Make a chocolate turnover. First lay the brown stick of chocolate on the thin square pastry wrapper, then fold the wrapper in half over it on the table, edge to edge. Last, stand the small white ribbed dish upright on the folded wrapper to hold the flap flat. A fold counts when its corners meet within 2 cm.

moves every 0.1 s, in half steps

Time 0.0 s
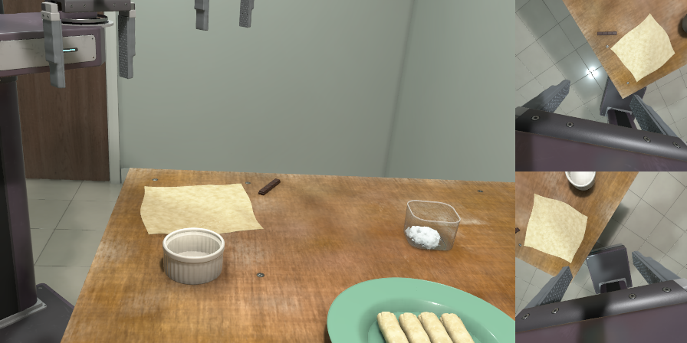C522 R439551461500600500435500424109e383455474 L485536527500600500435500424110e428447547

R498498500500500500494 L498498500500500500497
R500506496 L500504498500496500500
R505518491500498500478 L503514494500488500493
R512534483500496498500 L513530489500476500500
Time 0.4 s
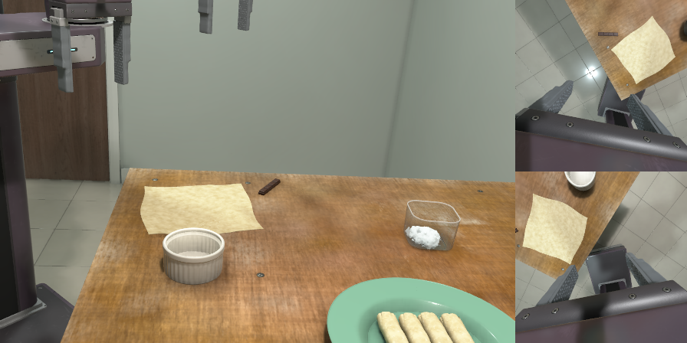C522 R440554460500600500436500424087e385456474 L486538527500600500439500420100e429447546

R519548476502494498479 L520544482500464500490
R527566467502492498500 L528558477500454498500
R532580460502490498478 L533568472500446498490
R535586456502490498500 L535572470500440498500
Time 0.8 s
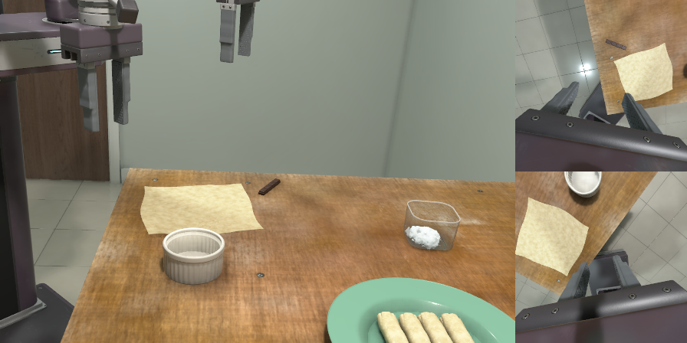C522 R447569453500600502440502420044e393465468 L493551522500600500471500404080e439452542

R535586456500490498485 L535574470500438500490
R532580460500490496500 L533574472500440498500
R526570465500490496493 L533574472498440498489
R519554474 L535572472498440498500
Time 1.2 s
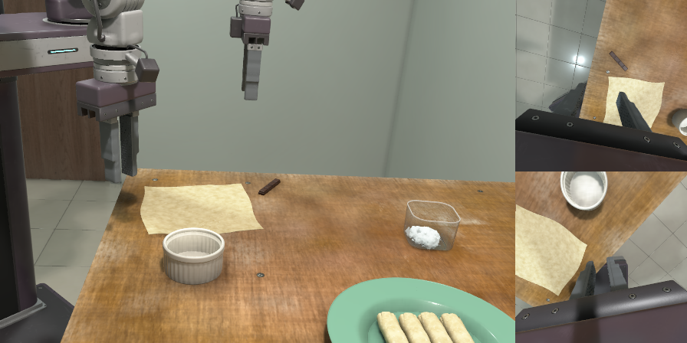C522 R453585445501600503446503416022e403479462 L501568515499600500516500401059e451462536

R514536482500496498500 L535574472500440498490
R509520489 L535574472500440498500
R503506494500498498500 L535574470500440496493
L533574472500438496500
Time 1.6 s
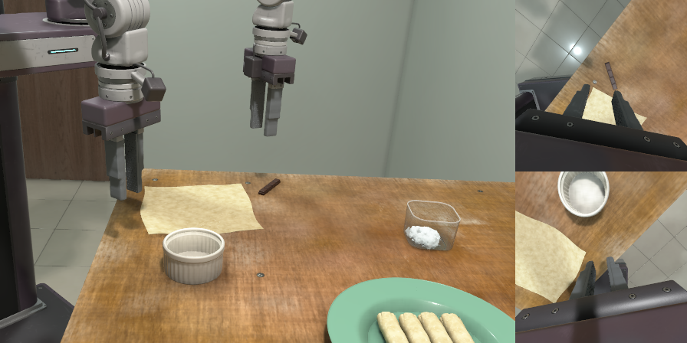C522 R455589443502600503448503415022e405485460 L509584509499600501557501418042e461476530

L530578477500438498500
L522576481498444498500
L513568489498450498500
L506554495500460498500
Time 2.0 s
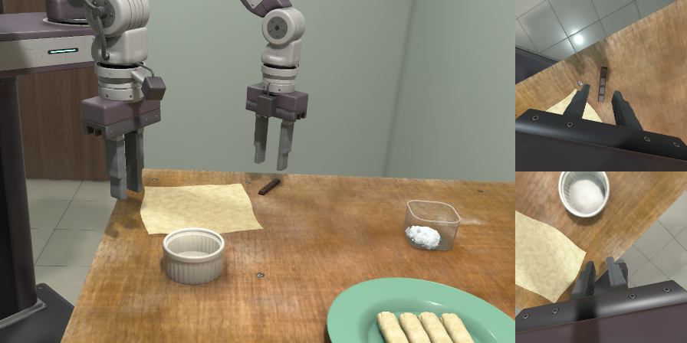C522 R456589443502600503448503415022e405485460 L513598506499600500582501443042e467491527

L500538498500472498497
L498520498500486498497
hold
L498498500500500498500
